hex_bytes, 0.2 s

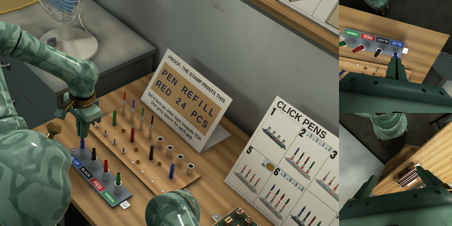R 79 915 511, 0 100 0, -21 0 98, 110. L -140 1047 1019, -1 100 0, -67 0 74, 4. Base. Camera 1159, 7 68 73, 99 -10 0

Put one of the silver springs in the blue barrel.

8008008008008008000008077FC80B800800800CD8800800800
